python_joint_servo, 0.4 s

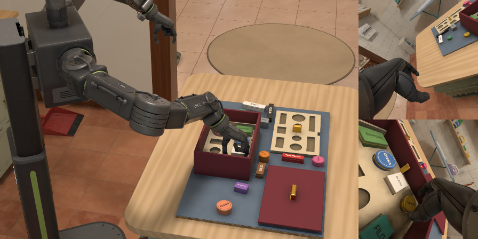R joints 99 72 -122 114 40 -63 72, 497 -384 70, -5 -21 -98, 97 -26 1, 30, tips 13 10 104, 12 69 105, 6 36 62, -8 33 55, -17 32 48. L joints 97 67 -90 131 66 -70 56, 464 198 212, 0 0 -100, -98 22 0, 32, tips 13 -8 104, 12 -70 106, 5 -37 62, -9 -34 55, -18 -33 50. Torso joints 745. Base. Camera -162 -1744 1180, 28 79 -54, 94 -34 -2
right.servo_j([1.729, 1.257, -2.123, 1.991, 0.697, -1.097, 1.263])
right.gripper.move(0.030)
right.move_thumb(0.013, 0.010, 0.104)
right.move_index(0.012, 0.069, 0.105)
right.move_middle(0.006, 0.036, 0.062)
right.move_ring(-0.008, 0.033, 0.055)
right.move_little(-0.017, 0.032, 0.048)
left.servo_j([1.688, 1.167, -1.576, 2.286, 1.146, -1.227, 0.981])
left.gripper.move(0.032)
left.move_thumb(0.013, -0.008, 0.104)
left.move_index(0.012, -0.070, 0.106)
left.move_middle(0.005, -0.037, 0.062)
left.move_ring(-0.009, -0.034, 0.055)
left.move_little(-0.018, -0.033, 0.050)
torso.move(0.745)
base.move(0.000, 0.000, 0.000)

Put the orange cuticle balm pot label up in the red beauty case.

right.servo_j([1.906, 1.316, -2.106, 2.004, 0.901, -1.087, 1.055])
right.move_ring(-0.008, 0.034, 0.056)
right.move_little(-0.017, 0.032, 0.049)
left.servo_j([1.713, 1.166, -1.605, 2.285, 1.148, -1.217, 0.987])
left.move_thumb(0.012, -0.008, 0.104)
left.move_ring(-0.009, -0.034, 0.054)
left.move_little(-0.017, -0.033, 0.050)
